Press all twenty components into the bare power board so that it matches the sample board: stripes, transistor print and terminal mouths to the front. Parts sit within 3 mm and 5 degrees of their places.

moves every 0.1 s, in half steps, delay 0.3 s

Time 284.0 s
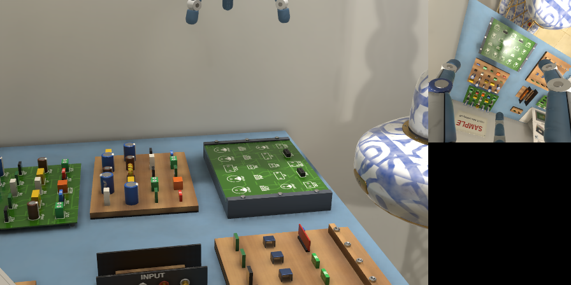C522 R508539483501600500511500401142t500418647i571541647m429541647e589465483

hold
R496504500499502503500t500506500i495497500m505497500
R487512501500506504500t500512500i490494500m510494500
R470532503499512510500t500511500i490494500m510494500
R446556505495520516500t500509499i491495499m509495499
R429574507494528522500t500506500i491495500m509495500
R421582507494530526500t500505500i490495500m510495500
R420582508490532528500t500506500i490494500m510494500
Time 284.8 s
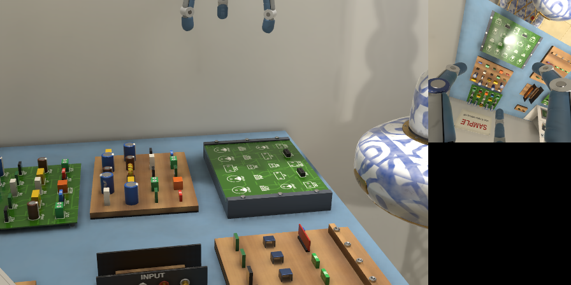C522 R504544483496600499504499400123t500430647i560535647m440535647e587465483

R420582508489532529500t500507500i490494500m510494500
R423578510489530526500t500508500i490494500m510494500
R430574509488526525500t500508500i490494500m510494500
R448556508490520519500t500508500i490494500m510494500
R469532506493512513500t500508500i490494500m510494500
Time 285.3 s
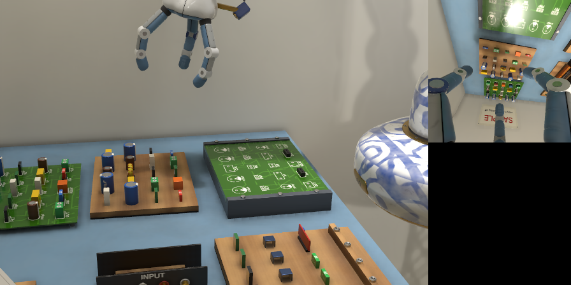C522 R485563485476597496480491402097t500439647i547527647m453527647e574469484

R485514502498506508500t500508500i489494500m511494500
Rt500511500i489494500m511494500
Rt500512500i489494500m511494500
Rt500512500i489494500m511494500
Rt500512500i495497500m505497500
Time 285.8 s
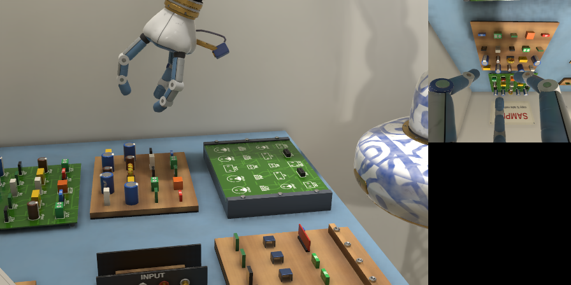C522 R472576486462593494467481407061t500454647i530517647m470517647e564473485

Rt500513500i495497500m505497500
Rt500513500 B496506500
Rt500503499i494496498m506496498 B489514500
Rt500509495i485491492m516491492 B484521500
Rt500502499i498499499m502499499 B483522501
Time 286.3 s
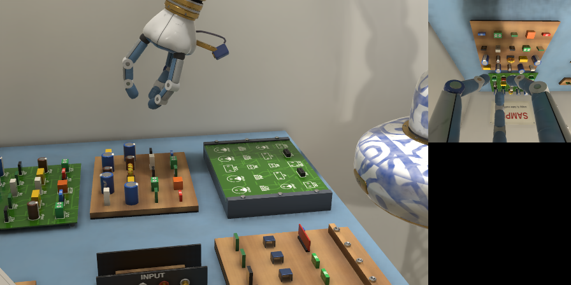C522 R472576486462592494467481407030t500474647i519511647m481511647e564473485

Rt500509497i493496496m507496496 B487518500
Rt500513496i488493493m511493493 B493509500
Rt500513494i485492491m514492491
Rt500492504i509506505m491506505
Rt500491505i511508506m489508506
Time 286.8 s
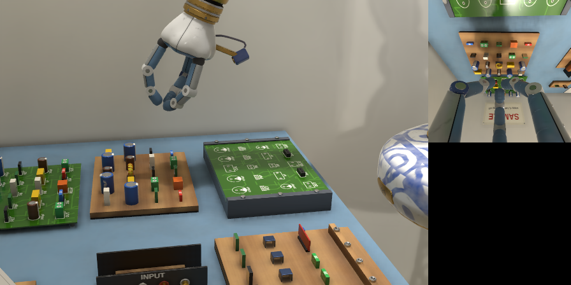C522 R481575477462592495467481407007t500485643i508505642m492505642e572473477

hold
Rm495503502
hold
hold
R500500500496510497500t500502500i499499500m501499500
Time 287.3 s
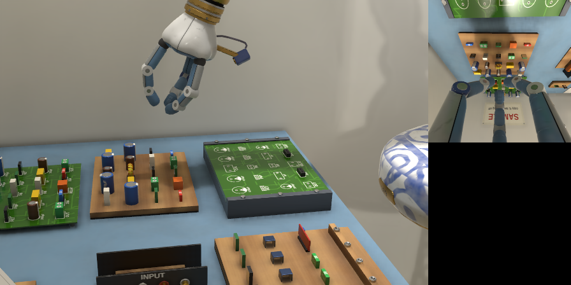C522 R481576477462592495467481407020t500481646i515509646m484509646e573473476

R500500500491524496500t500507497i492495496m508495496
R503500501483550489500t500502500i498499500m502499500
R504498500475574484500t500504498i494497497m506497497
R503498501472590481500t500511495i486492492m514492492
R503500501472596481500t500501500i499499500m501499500
R504500500473600480500t500505498i494496497m506497497
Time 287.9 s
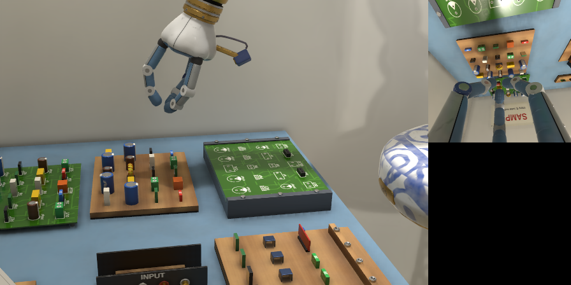C522 R481576477465594495450477417012t500486645i512507645m488507645e572473475

R504500500476602481500t500496502i504503503m496503503
R504500500479602482500t500495503i506504504m494504504
R503504501481602483500
R503518501486602483500
R504536498489602483500
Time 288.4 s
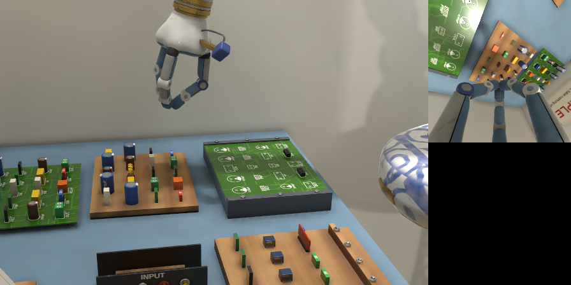C522 R483576477478598497403478493001t500490644i507504643m493504643e567476468

R504558500491602484500
R503574501494600485500e451548461
R503578501495588487500
R502568499499572489500
R503546501499544494500
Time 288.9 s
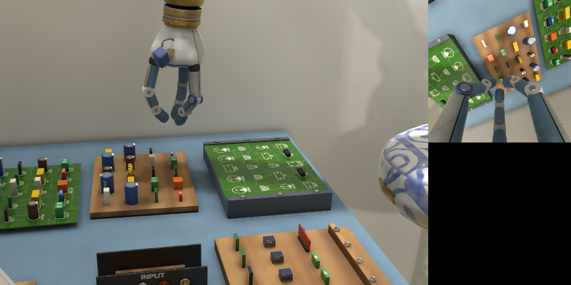C522 R484583477492600499436495577014t500485647i513507647m487507647e559482461

R502524499499518498500
R503510501500506500500
hold
hold
hold
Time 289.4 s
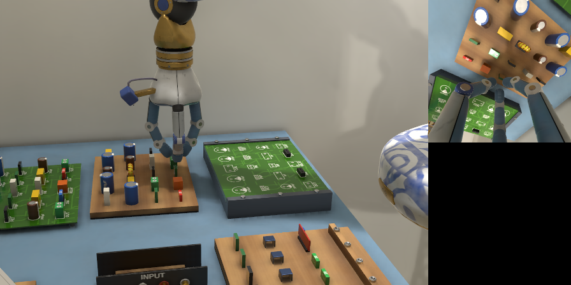C522 R485598477500600500484500599014t500485647i513507647m487507647e550492455

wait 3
R497506499
R496512500
R496520500
R498526501
R500524500
